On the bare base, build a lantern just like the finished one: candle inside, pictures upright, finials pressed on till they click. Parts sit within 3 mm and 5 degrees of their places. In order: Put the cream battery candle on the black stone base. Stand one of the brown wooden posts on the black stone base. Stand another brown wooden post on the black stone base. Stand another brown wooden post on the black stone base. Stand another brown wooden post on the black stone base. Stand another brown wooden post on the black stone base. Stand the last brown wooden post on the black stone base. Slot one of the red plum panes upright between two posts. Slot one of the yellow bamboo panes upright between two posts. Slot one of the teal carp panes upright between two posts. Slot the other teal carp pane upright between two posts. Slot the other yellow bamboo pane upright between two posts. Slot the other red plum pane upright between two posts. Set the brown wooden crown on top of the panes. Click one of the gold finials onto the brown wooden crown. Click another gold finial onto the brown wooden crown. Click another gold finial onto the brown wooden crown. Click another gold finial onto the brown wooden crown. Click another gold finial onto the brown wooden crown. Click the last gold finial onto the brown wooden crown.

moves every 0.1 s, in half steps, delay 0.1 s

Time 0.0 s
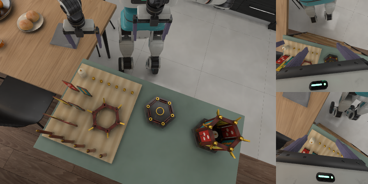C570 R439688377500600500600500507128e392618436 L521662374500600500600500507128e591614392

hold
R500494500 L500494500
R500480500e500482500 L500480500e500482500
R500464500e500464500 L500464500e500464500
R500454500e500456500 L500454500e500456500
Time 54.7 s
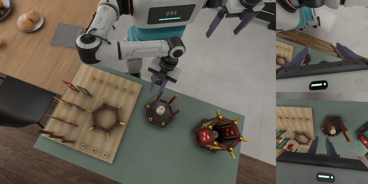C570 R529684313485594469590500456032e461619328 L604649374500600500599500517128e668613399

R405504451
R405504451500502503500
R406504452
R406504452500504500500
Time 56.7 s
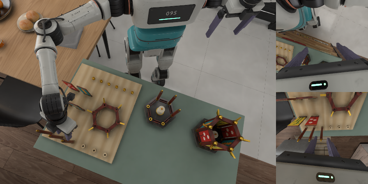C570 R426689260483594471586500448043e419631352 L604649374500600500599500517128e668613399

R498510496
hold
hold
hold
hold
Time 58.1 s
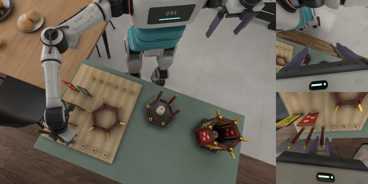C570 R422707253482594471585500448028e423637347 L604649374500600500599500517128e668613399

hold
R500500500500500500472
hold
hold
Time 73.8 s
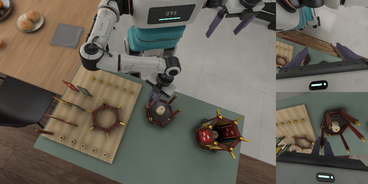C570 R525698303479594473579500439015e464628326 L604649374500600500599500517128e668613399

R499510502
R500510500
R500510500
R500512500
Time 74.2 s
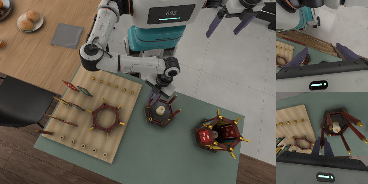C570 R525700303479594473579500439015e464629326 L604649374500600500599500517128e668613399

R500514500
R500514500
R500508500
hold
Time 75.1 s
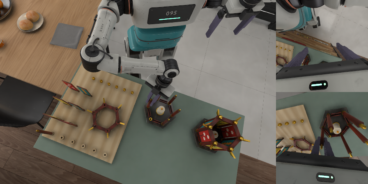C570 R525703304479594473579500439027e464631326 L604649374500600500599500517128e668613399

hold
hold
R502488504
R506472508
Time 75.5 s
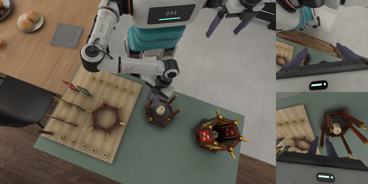C570 R525703303479594473579500439032e464631326 L604649374500600500599500517128e668613399

R511456512
R511448515
R505446510
R492450501502500501503
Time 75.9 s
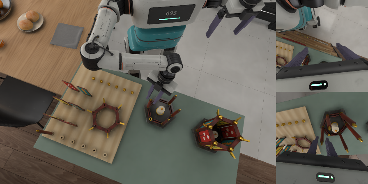C570 R527695306480594472579499439032e465627326 L604649374500600500599500517128e668613399

R465456491e470466513
R439464484500502500500e443462522
R416478477e424476529
R402492472500502500500
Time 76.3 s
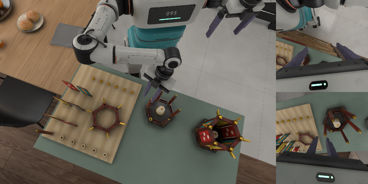C570 R519685304479594473579500439035e459620329 L604649374500600500599500517128e668613399

R393500470
R393502470502502501500
R395504471502504501503
R396504470
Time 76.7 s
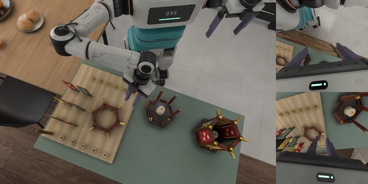C570 R497684298479594473578500438035e439621337 L604649374500600500599500517128e668613399

R396504470499502502500
R395504471499502502500e442512550
R395504471e451508550
R396502470499504502503
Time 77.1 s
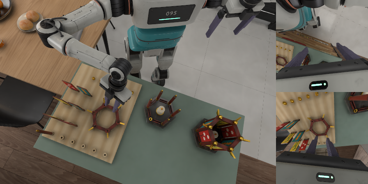C570 R473685291479594474577500437038e424625348 L604649374500600500599500517128e668613399

R396504470
R396502470
R395502471500502500500
R395504471
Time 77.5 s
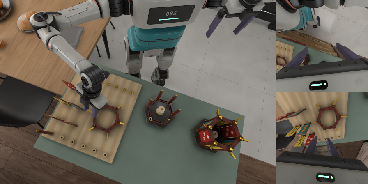C570 R453686285478594474576500435041e415628358 L604649374500600500599500517128e668613399

R395504471499504502500
R396502470499504502503
R396502470
R395504469499502502505e496500507
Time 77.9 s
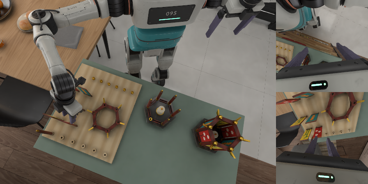C570 R430686279478594475575500434041e411631363 L604649374500600500599500517128e668613399

R396506470e501496498
R400506471499502502500
R415512476499502502500
R435518480499502502500
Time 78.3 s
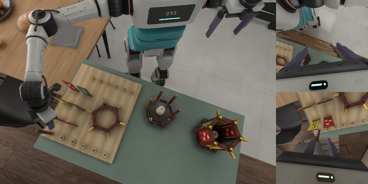C570 R406687272478594475574500433046e412631363 L604649374500600500599500517128e668613399

R467520487
R488518492
hold
hold
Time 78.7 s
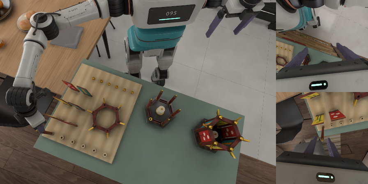C570 R394692269477594475574500432046e413632360 L604649374500600500599500517128e668613399

hold
hold
hold
R500508497
R498520493500500500495
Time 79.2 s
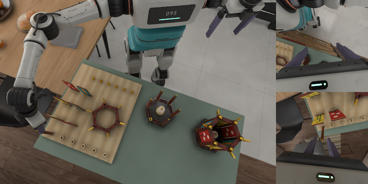C570 R394692269477594475573500432046e413632360 L604649374500600500599500517128e668613399

R495536488
R490548484500500500486
R488554484
R488550487497500500496
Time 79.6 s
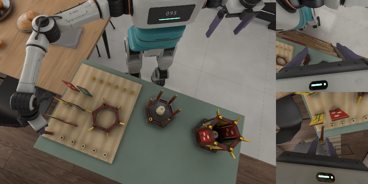C570 R393699266477594475573500432032e415634358 L604649374500600500599500517128e668613399

R491536489
R494520495500500500500
R497508497
hold
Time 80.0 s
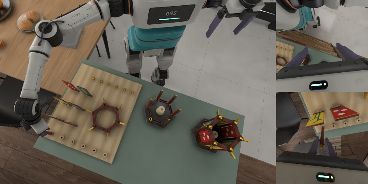C570 R391707264477594474573500432028e416637355 L604649374500600500599500517128e668613399

R500500500
R500500500500500500472
hold
hold
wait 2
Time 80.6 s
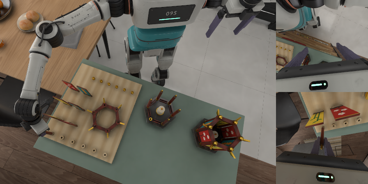C570 R391708264477594475573500432015e417637355 L604649374500600500599500517128e668613399

hold
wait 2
R500486500
R500470500
R500448500
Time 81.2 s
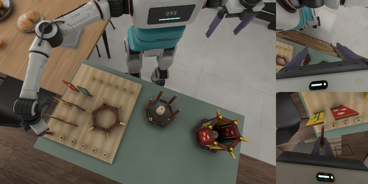C570 R391706264477594475573500432015e417637355 L604649374500600500599500517128e668613399

R502428501
R504410501
R507400501
R523396501e508460499
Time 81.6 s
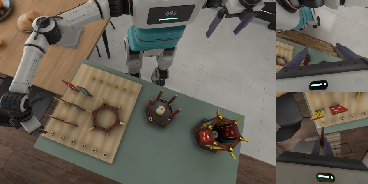C570 R391689264477594474573499432015e416632356 L604649374500600500599500517128e668613399

R540404506
R563422510
R583446512
R597472514
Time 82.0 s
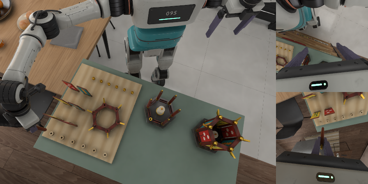C570 R402669265477594474573500432015e417625356 L604649374500600500599500517128e668613399

R606492516
R609510516
R609520516
R609522516e513494485
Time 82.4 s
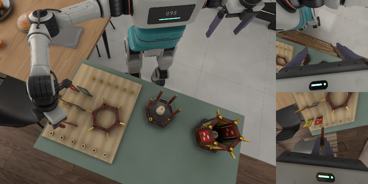C570 R425668269476594474573500432015e418624356 L604649374500600500599500517128e668613399

R609520516e518492479
R609520516e525494471
R606520516e529492470
R606520516
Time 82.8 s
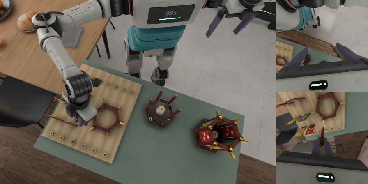C570 R449673272476594474573500432015e422622351 L604649374500600500599500517128e668613399

R606518516
R606520516
R607518514
R606520516
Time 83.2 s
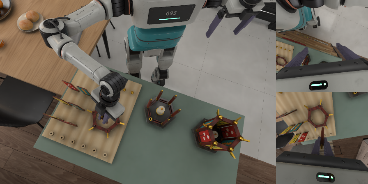C570 R473677276476594475573500432015e430621343 L604649374500600500599500517128e668613399

R606520516
R606518516
R606518516e574492464
R606520516
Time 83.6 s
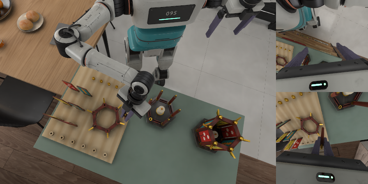C570 R494681279476594475573500432015e445620334 L604649374500600500599500517128e667613399

R604526515
R602534515
R594540514
R573550511
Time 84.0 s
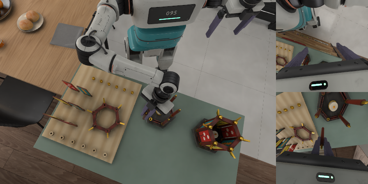C570 R519688283476594475573500432015e463621327 L604649374500600500599500517128e668613399

R546554506
R520542502
R507526501
R500512500
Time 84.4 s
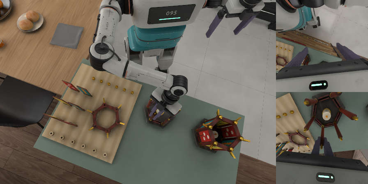C570 R528698284477594475573500432015e473626325 L604649374500600500599500517128e668613399

hold
hold
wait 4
R499502502
R499506504
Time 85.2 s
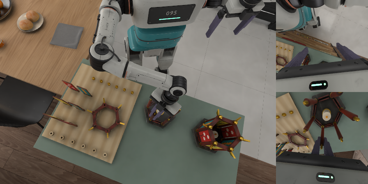C570 R528699284477594474573500432015e473627325 L604649374500600500599500517128e668613399

R499510504
R499510502
R500510500
R500512500
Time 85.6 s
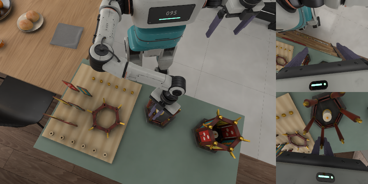C570 R528700285477594474573500432015e472628325 L604649374500600500599500517128e668613399

R500514500
R500514500
hold
R500502500
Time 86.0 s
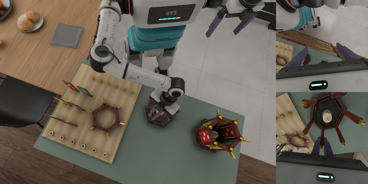C570 R528703285477594475573500432015e472629325 L604649374500600500599500517128e668613399

hold
hold
R500502500502500501517
hold
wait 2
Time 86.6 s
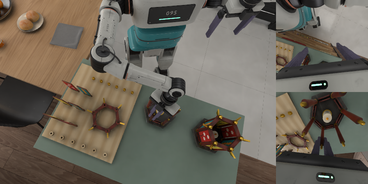C570 R528703285476594475573501432023e473629325 L604649374500600500599500517128e668613399

hold
hold
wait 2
R503488503
R506474505
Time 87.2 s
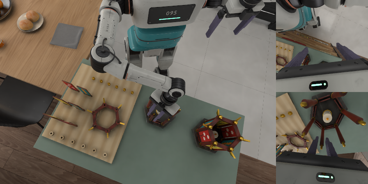C570 R528703285476594475573501432032e473629325 L604649374500600500599500517128e668613399

R509460511
R512452513
R509452511500504497500
R500460506500508497500
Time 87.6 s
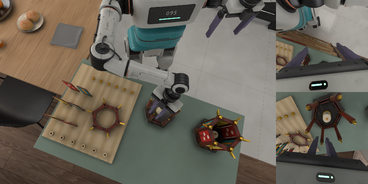C570 R530695287476594475573500432032e474625325 L604649374500600500599500517128e668613399

R482460500501512496500
R460460497502516494500
R433472494502522494500
R412488494502526494500
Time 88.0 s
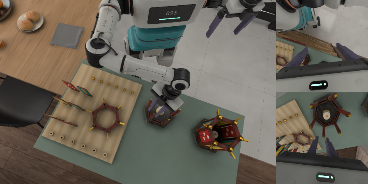C570 R526686287478595477567498426032e469621326 L604649374500600500599500517128e668613399

R402498494502528491500
R400504492502528491500
R399508491502528491500e424504529
R397510492504528493500
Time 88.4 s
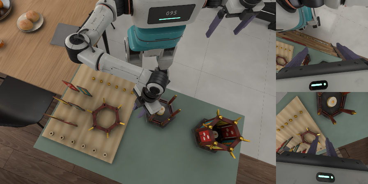C570 R505685286480596483550496414032e451622330 L604649374500600500599500517128e668613399

R399508494502528491500
R400508492502530491503
R399508491501530493500
R399508491502528494500
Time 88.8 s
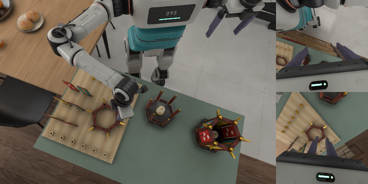C570 R483687284484598489529494405032e435625339 L604649374500600500599500517128e668613399

R400508492504528493500
R400508492502528491500
R400508492501528493500
R402508491501528493500
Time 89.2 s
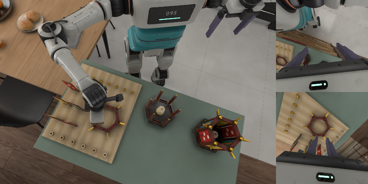C570 R460689282488599494508495400035e424628347 L604649374500600500599500517128e668613399

R400506489502528491500
R399506491502528491500
R400510492501528493500e487498515
R406512492501528493500e492500509
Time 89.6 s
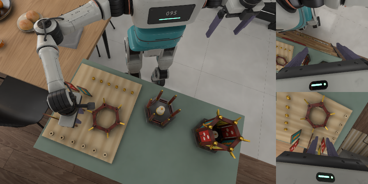C570 R438690280495600498486498401035e419631353 L604649374500600500599500517128e668613399

R422514492500524494500
R442522494501518496500
R469522496501510498500
R491518498500504500500
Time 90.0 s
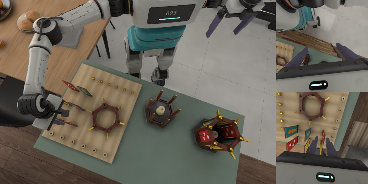C570 R420694279500600500468500405035e418632354 L604649374500600500599500517128e668613399

R498510499499502502500
R500504500
hold
hold
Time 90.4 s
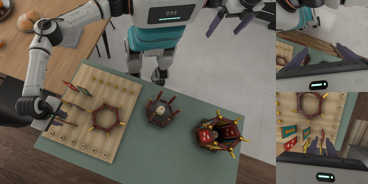C570 R419696278500600500466500406035e418632353 L604649374500600500599500517128e668613399

hold
R500510497
R500524497500500500487
R500540497
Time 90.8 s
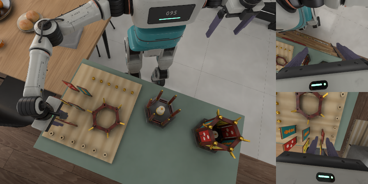C570 R419698278500600500466500406035e418633353 L604649374500600500599500517128e668613399

R500548497500498500482
R501540498
R500526500
R500512500
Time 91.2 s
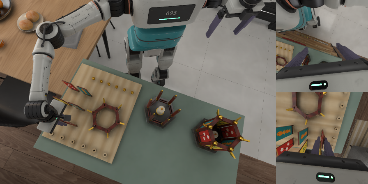C570 R419707278500600500466500406017e418636353 L604649374500600500599500517128e668613399

R500504500
hold
R500500500500500500483
hold
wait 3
